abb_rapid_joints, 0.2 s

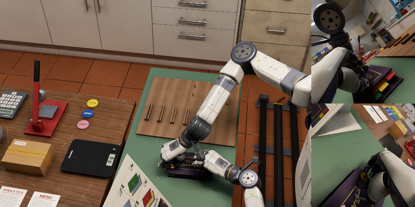R joints 85 45 -114 106 41 -42 67, 552 -146 24, 0 0 -100, 93 37 0, 8, tips 17 30 107, 18 62 108, 7 44 74, -10 40 66, -22 39 59. L joints 17 4 -72 101 -52 -53 67, 445 -179 49, 64 -30 -71, -64 31 -70, 14, tips 15 -33 123, 21 -62 126, 4 -62 125, -12 -63 122, -28 -65 109. Torso joints 687. Base. Camera 378 761 1304, 17 -69 -71, -98 -20 -4
T_ROB_R: MoveAbsJ [85.4,44.7,-114.5,106.2,40.6,-42.3,66.7], vmax, fine, tool0;
T_ROB_R: g_MoveTo 7.8;
T_ROB_R: Set_thumb [17.3,30.1,106.6];
T_ROB_R: Set_index [18.1,62.0,107.6];
T_ROB_R: Set_middle [6.6,43.7,73.9];
T_ROB_R: Set_ring [-10.3,40.3,66.4];
T_ROB_R: Set_little [-21.8,39.4,59.3];
T_ROB_L: MoveAbsJ [16.7,3.9,-71.8,101.4,-51.8,-53.1,67.2], vmax, fine, tool0;
T_ROB_L: g_MoveTo 13.9;
T_ROB_L: Set_thumb [14.8,-33.3,123.4];
T_ROB_L: Set_index [21.0,-62.4,125.8];
T_ROB_L: Set_middle [4.1,-61.9,125.3];
T_ROB_L: Set_ring [-12.5,-63.1,121.7];
T_ROB_L: Set_little [-27.5,-64.6,109.2];
Set_torso [687.3];
Set_base [0.0,0.0,0.0];

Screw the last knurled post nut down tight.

T_ROB_R: MoveAbsJ [85.0,44.3,-114.1,106.1,40.1,-43.9,68.0], vmax, fine, tool0;
T_ROB_R: g_MoveTo 0.0;
T_ROB_R: Set_thumb [18.3,41.1,100.6];
T_ROB_R: Set_index [20.1,50.1,101.6];
T_ROB_R: Set_middle [6.6,43.7,71.9];
T_ROB_R: Set_ring [-10.3,40.3,63.3];
T_ROB_R: Set_little [-20.8,39.5,57.3];
T_ROB_L: MoveAbsJ [16.6,4.0,-71.9,100.0,-51.9,-52.8,67.8], vmax, fine, tool0;
T_ROB_L: g_MoveTo 42.2;
T_ROB_L: Set_thumb [13.7,-5.1,125.7];
T_ROB_L: Set_index [21.0,-62.6,125.9];
T_ROB_L: Set_ring [-12.5,-63.7,121.8];
Set_base [0.0,-0.1,0.0];
